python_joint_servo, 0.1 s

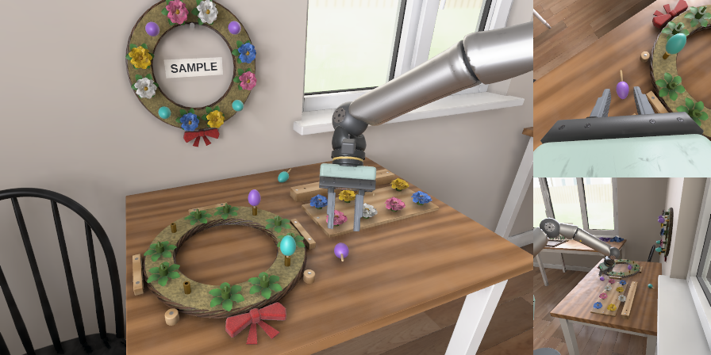R joints -9 45 -20 82 46 78 45, 605 79 68, -17 54 -82, 95 31 0, 41. Torso joints 410. Base. Camera 483 645 454, 42 -79 -45, -88 -47 0
arm.servo_j([-0.151, 0.788, -0.345, 1.428, 0.801, 1.364, 0.788])
arm.gripper.move(0.041)
torso.move(0.410)
base.move(0.000, 0.000, 0.000)

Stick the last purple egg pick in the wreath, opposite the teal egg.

arm.servo_j([-0.145, 0.799, -0.338, 1.431, 0.809, 1.359, 0.777])
